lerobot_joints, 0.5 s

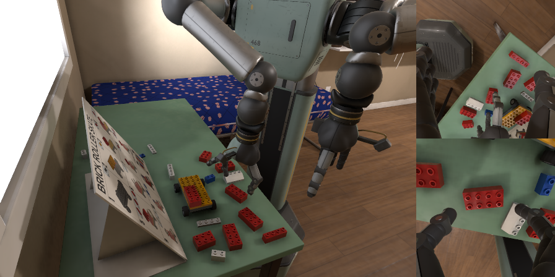R joints 98 -11 -119 91 -63 8 -70, 412 94 60, 0 -5 -100, -14 -99 5, 77, tips 0 -49 144, 23 102 129, 0 47 146, -23 103 129. L joints 119 63 -123 135 -76 4 -22, 378 298 172, 0 0 -100, 100 -1 0, 126, tips 0 76 145, 23 -74 147, 0 -74 147, -23 -74 147. Torso joints 682. Base. Camera 927 355 530, -70 -51 -50, -62 79 5
{"right_j1.pos": 97.6, "right_j2.pos": -11.4, "right_j3.pos": -118.5, "right_j4.pos": 90.8, "right_j5.pos": -62.9, "right_j6.pos": 7.7, "right_j7.pos": -69.8, "right_grip.pos": 61, "right_thumb_x.pos": 0.0, "right_thumb_y.pos": -48.5, "right_thumb_z.pos": 144.4, "right_index_x.pos": 23.0, "right_index_y.pos": 102.2, "right_index_z.pos": 129.3, "right_middle_x.pos": 0.0, "right_middle_y.pos": 46.5, "right_middle_z.pos": 146.2, "right_ring_x.pos": -23.0, "right_ring_y.pos": 102.8, "right_ring_z.pos": 129.0, "left_j1.pos": 118.6, "left_j2.pos": 63.4, "left_j3.pos": -122.9, "left_j4.pos": 134.5, "left_j5.pos": -76.3, "left_j6.pos": 4.2, "left_j7.pos": -22.4, "left_grip.pos": 100, "left_thumb_x.pos": 0.0, "left_thumb_y.pos": 75.7, "left_thumb_z.pos": 144.9, "left_index_x.pos": 23.0, "left_index_y.pos": -74.1, "left_index_z.pos": 146.5, "left_middle_x.pos": 0.0, "left_middle_y.pos": -74.1, "left_middle_z.pos": 146.5, "left_ring_x.pos": -23.0, "left_ring_y.pos": -74.1, "left_ring_z.pos": 146.5, "t1.pos": 682.3, "forward.pos": 0.0, "left.pos": 0.0, "turn_left.pos": 0.0}

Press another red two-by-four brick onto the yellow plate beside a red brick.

{"right_j1.pos": 93.7, "right_j2.pos": -12.7, "right_j3.pos": -121.8, "right_j4.pos": 87.1, "right_j5.pos": -60.7, "right_j6.pos": 5.9, "right_j7.pos": -71.8, "right_grip.pos": 62, "right_thumb_x.pos": 0.0, "right_thumb_y.pos": -48.6, "right_thumb_z.pos": 144.4, "right_index_x.pos": 23.0, "right_index_y.pos": 102.5, "right_index_z.pos": 129.0, "right_middle_x.pos": 0.0, "right_middle_y.pos": 46.8, "right_middle_z.pos": 146.2, "right_ring_x.pos": -23.0, "right_ring_y.pos": 102.7, "right_ring_z.pos": 129.1, "left_j1.pos": 118.6, "left_j2.pos": 63.4, "left_j3.pos": -122.9, "left_j4.pos": 134.5, "left_j5.pos": -76.3, "left_j6.pos": 4.2, "left_j7.pos": -22.4, "left_grip.pos": 100, "left_thumb_x.pos": 0.0, "left_thumb_y.pos": 75.8, "left_thumb_z.pos": 144.9, "left_index_x.pos": 23.0, "left_index_y.pos": -74.1, "left_index_z.pos": 146.5, "left_middle_x.pos": 0.0, "left_middle_y.pos": -74.1, "left_middle_z.pos": 146.5, "left_ring_x.pos": -23.0, "left_ring_y.pos": -74.1, "left_ring_z.pos": 146.5, "t1.pos": 682.3, "forward.pos": 0.0, "left.pos": 0.1, "turn_left.pos": 0.0}
